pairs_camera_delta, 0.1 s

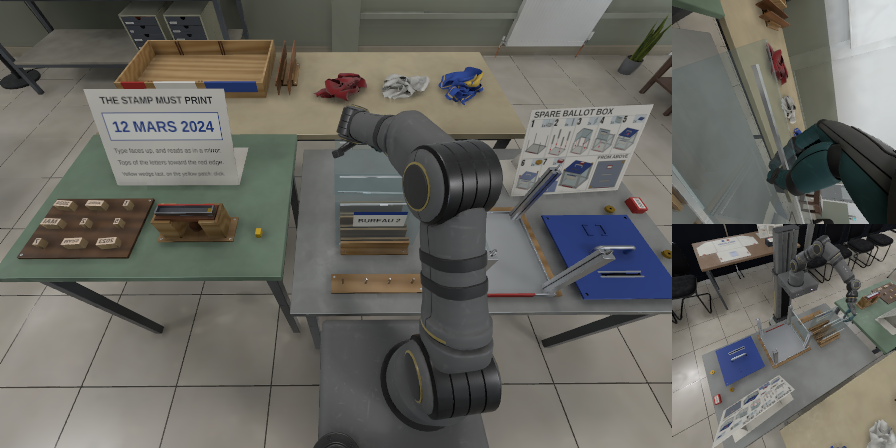R 120 -214 781, 50 43 76, -1 -87 49, 0, tips 13 33 104, 19 44 105, 4 45 105. Base. Head 0 56. Camera 819, 0 -56 -83

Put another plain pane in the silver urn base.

position x=-1 y=-1 z=-1 thumb thumb_x=+1 thumb_y=+18 thumb_z=-8 index index_x=-2 index_y=-11 index_z=-5 middle middle_x=+0 middle_y=-7 middle_z=-3 | base forward=+0 left=+0 turn_left=+0.0
